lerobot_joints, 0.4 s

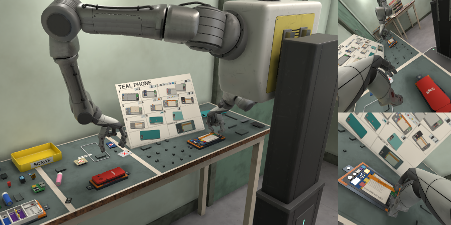R joints 17 55 -76 125 0 -73 88, 394 -217 36, -17 0 -99, 99 -4 -17, 14, tips 16 30 122, 18 72 124, 7 47 80, -11 44 71. L joints 83 64 -146 102 25 24 23, 476 310 97, 0 0 -100, 3 100 0, 63, tips 12 -11 134, 25 -91 135, 6 -90 135, -11 -43 72. Torso joints 898. Base. Camera -518 901 697, 69 -62 -37, -66 -75 2
{"right_j1.pos": 17.2, "right_j2.pos": 54.5, "right_j3.pos": -75.5, "right_j4.pos": 125.1, "right_j5.pos": 0.4, "right_j6.pos": -72.5, "right_j7.pos": 88.1, "right_grip.pos": 13, "right_thumb_x.pos": 16.2, "right_thumb_y.pos": 29.7, "right_thumb_z.pos": 122.1, "right_index_x.pos": 17.5, "right_index_y.pos": 72.0, "right_index_z.pos": 124.0, "right_middle_x.pos": 7.0, "right_middle_y.pos": 46.8, "right_middle_z.pos": 79.8, "right_ring_x.pos": -10.8, "right_ring_y.pos": 43.6, "right_ring_z.pos": 71.1, "left_j1.pos": 82.8, "left_j2.pos": 63.5, "left_j3.pos": -146.0, "left_j4.pos": 102.2, "left_j5.pos": 24.9, "left_j6.pos": 23.8, "left_j7.pos": 22.6, "left_grip.pos": 61, "left_thumb_x.pos": 12.1, "left_thumb_y.pos": -11.1, "left_thumb_z.pos": 133.8, "left_index_x.pos": 25.4, "left_index_y.pos": -90.9, "left_index_z.pos": 135.5, "left_middle_x.pos": 6.4, "left_middle_y.pos": -90.4, "left_middle_z.pos": 135.1, "left_ring_x.pos": -10.6, "left_ring_y.pos": -43.3, "left_ring_z.pos": 71.6, "t1.pos": 898.4, "forward.pos": 0.0, "left.pos": 0.0, "turn_left.pos": 0.0}

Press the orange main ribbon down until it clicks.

{"right_j1.pos": 18.1, "right_j2.pos": 53.7, "right_j3.pos": -76.3, "right_j4.pos": 123.1, "right_j5.pos": 0.5, "right_j6.pos": -71.5, "right_j7.pos": 88.6, "right_grip.pos": 13, "right_thumb_x.pos": 16.7, "right_thumb_y.pos": 29.5, "right_thumb_z.pos": 122.2, "right_index_x.pos": 17.3, "right_index_y.pos": 72.5, "right_index_z.pos": 123.7, "right_middle_x.pos": 7.0, "right_middle_y.pos": 46.8, "right_middle_z.pos": 79.9, "right_ring_x.pos": -10.8, "right_ring_y.pos": 43.8, "right_ring_z.pos": 70.9, "left_j1.pos": 82.7, "left_j2.pos": 63.5, "left_j3.pos": -145.9, "left_j4.pos": 102.2, "left_j5.pos": 24.9, "left_j6.pos": 23.7, "left_j7.pos": 22.6, "left_grip.pos": 61, "left_thumb_x.pos": 11.9, "left_thumb_y.pos": -10.9, "left_thumb_z.pos": 133.8, "left_index_x.pos": 25.5, "left_index_y.pos": -91.0, "left_index_z.pos": 135.5, "left_middle_x.pos": 6.4, "left_middle_y.pos": -90.5, "left_middle_z.pos": 135.1, "left_ring_x.pos": -10.5, "left_ring_y.pos": -43.3, "left_ring_z.pos": 72.0, "t1.pos": 899.0, "forward.pos": 0.1, "left.pos": 0.0, "turn_left.pos": 0.0}
